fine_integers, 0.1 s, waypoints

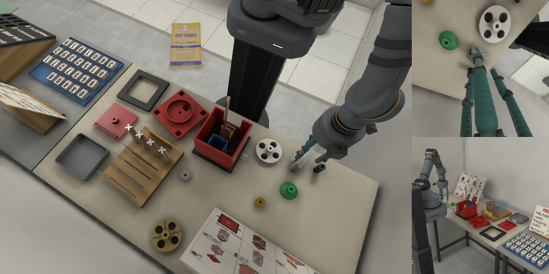R 386 345 98, 0 0 -100, -22 -98 0, 56. Base. Camera 755 191 754, -35 -21 -91, -50 86 -1
38554,34512,9793,31211,-3431,-1,5576,0,0,0

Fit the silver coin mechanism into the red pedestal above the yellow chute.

38796,34094,6362,31115,-4175,-3,5516,-1,29,1
